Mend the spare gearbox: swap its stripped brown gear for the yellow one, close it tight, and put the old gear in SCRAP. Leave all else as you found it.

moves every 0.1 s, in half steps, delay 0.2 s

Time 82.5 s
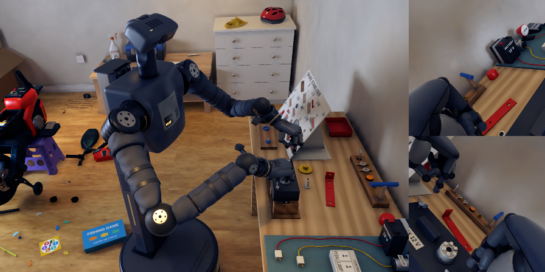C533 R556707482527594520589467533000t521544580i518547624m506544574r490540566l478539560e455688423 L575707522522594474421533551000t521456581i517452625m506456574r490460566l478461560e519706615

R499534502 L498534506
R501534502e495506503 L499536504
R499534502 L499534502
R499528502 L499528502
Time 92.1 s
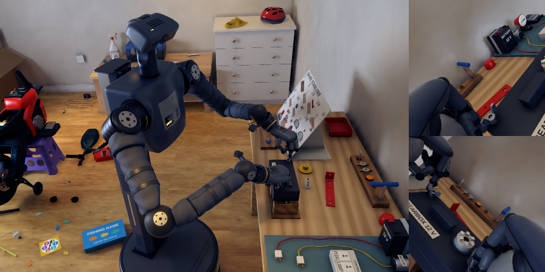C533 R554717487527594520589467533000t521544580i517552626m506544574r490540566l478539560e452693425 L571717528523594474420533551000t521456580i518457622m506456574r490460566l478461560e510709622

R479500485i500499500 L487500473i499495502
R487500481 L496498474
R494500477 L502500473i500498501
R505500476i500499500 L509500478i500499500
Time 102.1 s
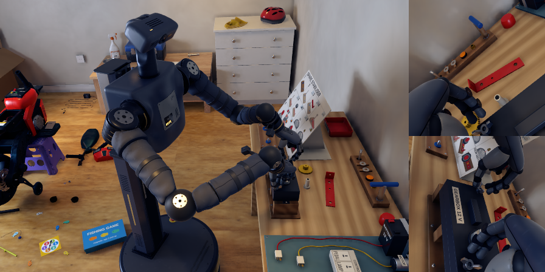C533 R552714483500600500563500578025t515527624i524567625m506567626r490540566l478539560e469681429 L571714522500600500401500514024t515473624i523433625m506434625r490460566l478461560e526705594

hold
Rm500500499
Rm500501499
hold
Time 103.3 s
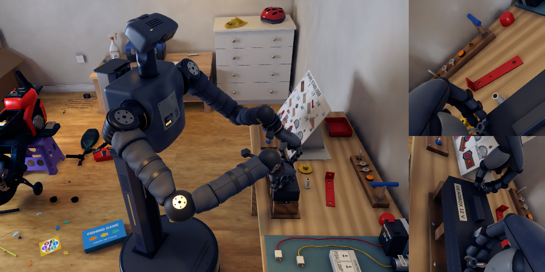C533 R552716483500600500563500578012t515533624i524560625m506560625r490540566l478539560e469681429 L571716522500600500401500514011t515466625i523440625m506440625r490459566l478461560e526705595

Rt500502500i500495500m500497500 Li500504500m500504500
Rt500502499i499499499m500499499l501500499 Li500505500m500504500
Rt501507498i499498499m500497498r500500498l501500498 Lt500498500i500501500m501500500
Rt501509497i499498498r500500497l501500497 Lt501493498i500502499m500501499r500500499
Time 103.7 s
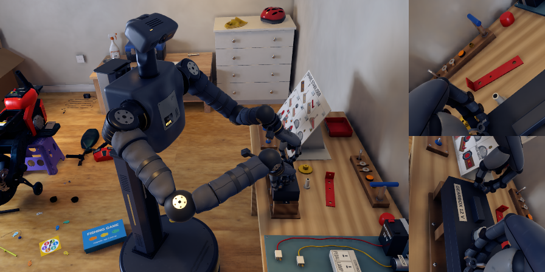C533 R552716484500600500563500578008t515534625i524556626m506557626r490540566l478539560e469681429 L571716522500600500401500514009t515468625i524443626m506444625r490459566l478461560e526705595

Ri499497499m500496498 Lt501489497i499503498m500503498r500500497l501500497
Ri499496499r500500497l501500497 Li499504498
Rm499495498r500500497 L500498500i499505498m500504498r500500497
R500494500l501500498e503490497 L500494500t501492498r500500497l501499497
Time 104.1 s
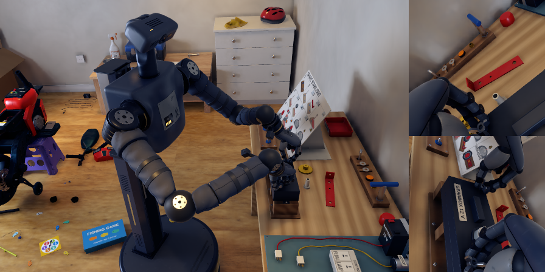C533 R552716483500600500563500578006t516536624i524557625m507557625r490540564l479539557e469681429 L571716522500600500401500514006t515465624i524443625m506444625r490459565l479461558e526705595

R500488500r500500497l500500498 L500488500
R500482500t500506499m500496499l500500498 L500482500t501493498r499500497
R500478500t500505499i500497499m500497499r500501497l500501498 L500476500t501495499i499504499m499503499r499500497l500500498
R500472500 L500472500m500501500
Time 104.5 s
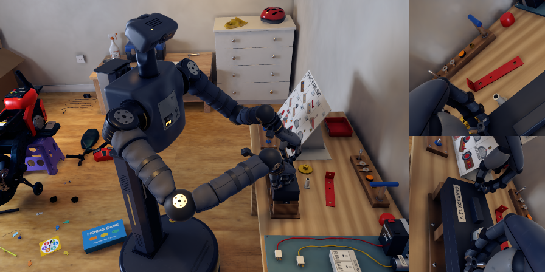C533 R552714483500600500563500578006t516536624i523557625m506557625r490540560l479539554e470679428 L571714522500600500401500514006t515465624i524444625m507445625r491460561l479460555e527704594

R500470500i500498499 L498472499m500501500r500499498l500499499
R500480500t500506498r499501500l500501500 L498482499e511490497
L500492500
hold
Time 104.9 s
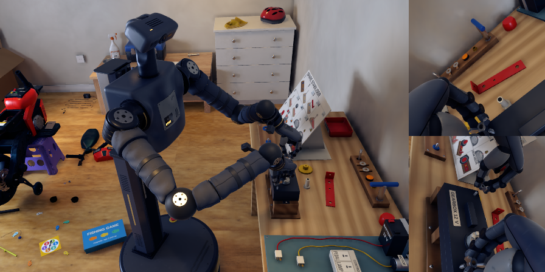C533 R552709483500600500563500578007t515535624i524557625m506557626r490541558l479540553e471677428 L571709522500600500401500514006t515466624i524443626m506446625r490459559l479459553e529702593

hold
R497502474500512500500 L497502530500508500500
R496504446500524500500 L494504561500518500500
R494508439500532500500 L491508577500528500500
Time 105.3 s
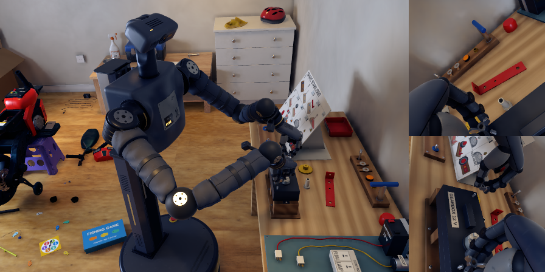C533 R552709483500600500563500577006t515535624i524557625m506557626r490541559l478541553e469677427 L571708523500600500401500515006t515466624i524443626m506446625r490459558l479459553e529702596

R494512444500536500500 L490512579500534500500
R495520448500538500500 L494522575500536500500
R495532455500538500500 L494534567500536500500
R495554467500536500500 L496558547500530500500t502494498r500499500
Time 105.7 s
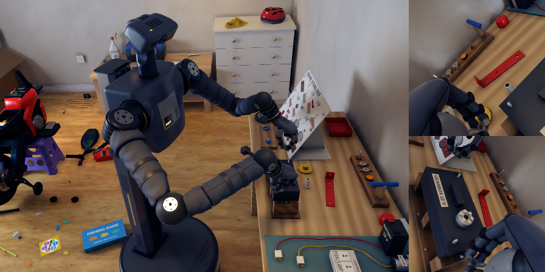C533 R551711470500600500581500559006t515535624i524557625m506557626r490541559l478541553e461679421 L569711539500600500407500536006t515466624i524443626m506446625r490459558l479459553e522701618

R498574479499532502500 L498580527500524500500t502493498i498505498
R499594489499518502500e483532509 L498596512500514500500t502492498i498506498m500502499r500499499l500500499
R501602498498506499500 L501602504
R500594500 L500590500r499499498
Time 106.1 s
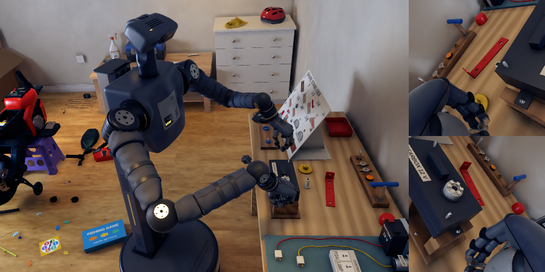C533 R550724464499600501593500537006t515535624i524557625m506557626r490541559l478541553e456684421 L568725548500600500416500555006t515465624i524443626m506446625r490458559l479459553e512701631

R499576502 L498570499l500499499
R498550499 L498546499
R500530500 L500530500
R500514500 L500514500
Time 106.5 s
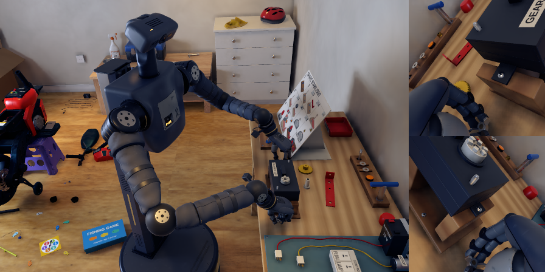C533 R551742464500600500593500536006t515535624i524557625m506557626r490541559l478541553e454691425 L568743548500600500417500555006t515465624i524443626m506446624r490457557l478458552e507705631

hold
Rt499506498i499497499m500496498r500501499
Rt499507498l500500499
Rt500505498m500497498 Lt501494498i499505498
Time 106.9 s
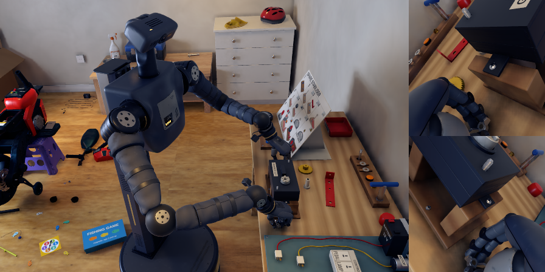C533 R551745464500600500593500536006t515535624i524557625m506557625r490541559l478541553e454691425 L568745548500600500417500555006t515465624i524443626m506446624r489457557l478458551e506705630

Rt500502500i500499500m500499500l501500500 Lt500498500i500502500m500501500
R500500500t500499500i500501500m500501500r500499501l500500501 L500500500t500501500i500499500m500499500
R500498500t500498500i500502500m500502500 Lt500502500i500498500m500498500
Rt500497500i500504500m500504500 L500500500t500503500i500496500m500496500
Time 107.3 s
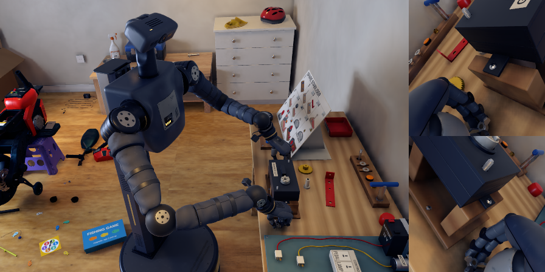C533 R550745464500600500593500536007t515535624i524557625m506557625r490542558l479541552e454691425 L568745548500600500417500555006t515466625i524443626m506446625r489457557l478458551e506705630

R500496500t500496500i500505500m500505500 L500498500t500505500i500495500m500495500
R500494500t500488500i500512500m500513500r500500502l501499502 L500496500t500513500i500487500m500486501r500500503l500502503
R500490500t500481500i500519500m500520500r500498503l501499504 L500492500t500517499i500482499m500481500r500500504l500501503
R502486501t500475500i500525500m500525500r500498504l500500503 L500488500t500512500i500486500r500500504l501502505
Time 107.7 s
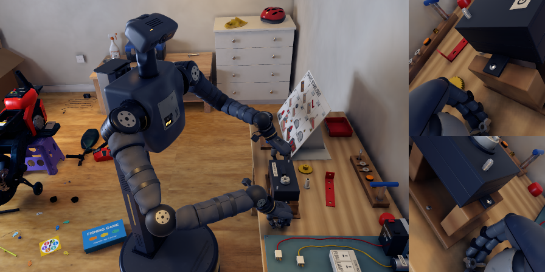C533 R550745464500600500593500536016t515531624i524562625m506562625r490541559l478541553e454691425 L568745548500600500417500555015t515470625i524438626m506441625r489457557l478458552e507705630

R502480501t500473500i500527500m500526500r500498503l500500503 L500486500i500493500m500491500r500502505l500500503
R500474500t501475499i500523500m500526499r500500502 L500484500l500500503
R498466499t501482498i500516499m500519499r500500502 L500478500r500502503l500500502
R500456500l500500501 L500470500r500500502
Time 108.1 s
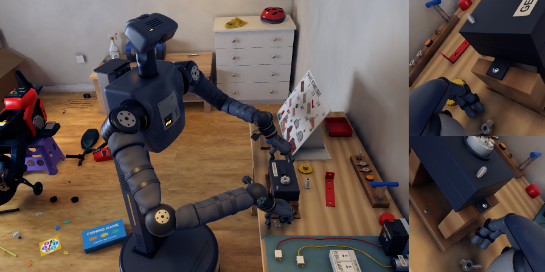C533 R551741464500600500593500536075t515502625i524592626m506592626r490539563l478540557e455690424 L568742548500600500417500555046t515484625i524423626m506423625r490459563l478460556e507704631

R501444498t500496499i500505499r500501502 L500462500r500500502l501500501
R500436500 L500456500l501500501
R500434500l501499501 L498450499
R501432502e510468486 L500446500l500501501
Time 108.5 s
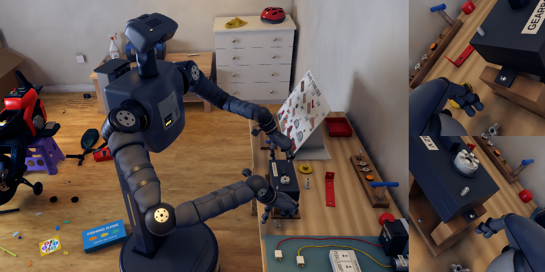C533 R550731463500600500593500536096t515488623i524605624m506606625r490540565l478540558e456686422 L568735548500600500417500555046t515484625i524423626m506423625r490459565l478460558e510703631

R502434507502506501500 L500446500l500501501
R504438514502510501500 L500444500
R508444528500512500500 L499446502494500505500
R512454541500514500500 L499450502489500509500
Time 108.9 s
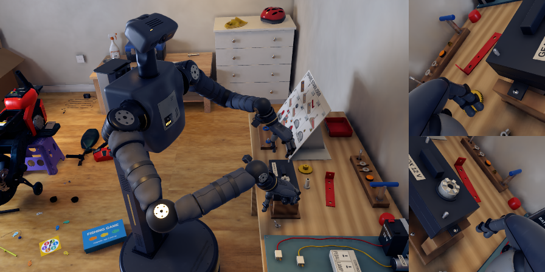C533 R551716465500600500594500534096t515488623i524606624m506606625r490540566l479539559e458680420 L568724548500600500417500555046t515484625i524423626m506423625r490460566l478461560e514700630

R515464553500516500500 L499456502484500510500
R515474559500518500500 L495462503484500510500
R516480564500520500500 L491466501484500512500
R517486566500520500500 L485468502484500512500
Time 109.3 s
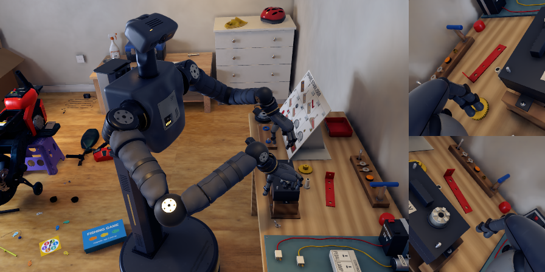C533 R554707474500600501597500523096t515488623i524606624m506606625r490540566l479539559e467678425 L568713548495599491417500555046t515484625i524423626m506423625r490460566l478461560e516697632

R517492566500518500500 L479474500484500510500
R517496566500518500500 L473480500487500509500
R518500564498518499500 L475486499489500507500
R519504562498516499500 L479492500493500504500
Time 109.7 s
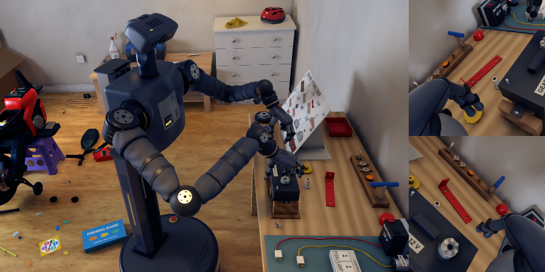C533 R557704488500600501600500509096t515488623i524606624m506606625r490540566l479539559e477679435 L564707548487597480417500555046t515484625i524423626m506423625r490460566l478461560e514696634

R515514553500514500500e531500543 L488496498
R510522541500510500500 L496500501499500502500
R507526525500506500500
R502526513500504500500
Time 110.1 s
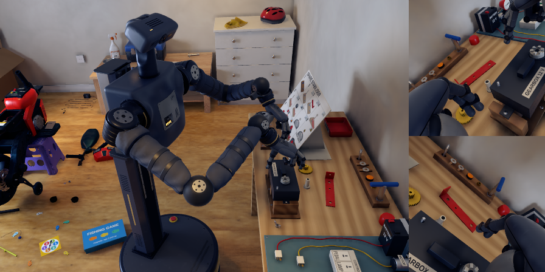C533 R561706501500600500600500497096t515488623i524606624m506606625r490540566l479539559e484679444 L560705548484596476417500555046t515484625i524423626m506423625r490460566l478461560e512697635

R501516504
hold
R500500500
hold
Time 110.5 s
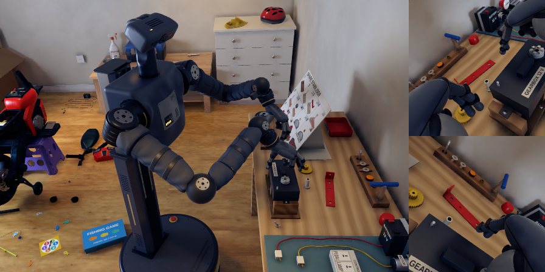C533 R562710503500600500600500494096t515488623i524606624m506606625r490540566l479539559e484681446 L560705548484596476417500555046t515484625i524423626m506423625r490460566l478461560e512697635

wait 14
R500514500
R500528500500502500500
R500538500
R500536500
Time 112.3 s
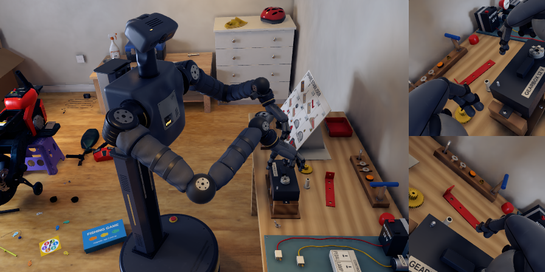C533 R562712503500600500600500494096t515488623i524606624m506607625r490540566l479539559e483682446 L560705548484596476417500555046t515484625i524423626m506423625r490460566l478461560e512697635

R498532499
R498526499
R500514500
hold
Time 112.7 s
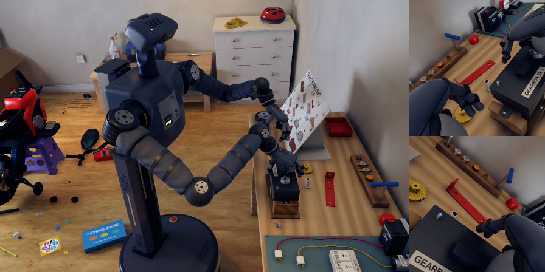C533 R562720503500600500600500494096t515488623i524606624m506607625r490540566l479539559e482686447 L560705548484596476417500555046t515484625i524423626m506423625r490460566l478461560e512697635

hold
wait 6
Rt500508502i500497501m500495501
Rt500511501i500495501m500494500
Rt500510501i500495501m500494500
